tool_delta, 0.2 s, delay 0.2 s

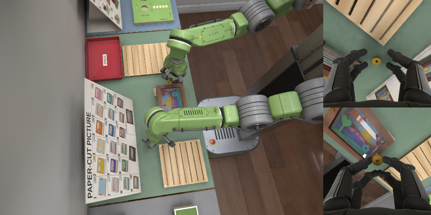R 90 817 445, 0 100 0, -83 0 56, 19, tips 19 -16 146, 18 19 146, -18 6 145, -18 -4 146. L 20 906 194, 0 100 0, -71 0 -70, 46, tips 18 31 147, 18 -31 147, -18 -31 147, -18 31 147. Base. Camera 941, 4 94 34, 100 -5 0

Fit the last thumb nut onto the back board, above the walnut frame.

R500500500500500500485t500514494i500478491m500480490r500519490 L500498514500499494501t500500500i500500500m500501500r500500500 B500500500
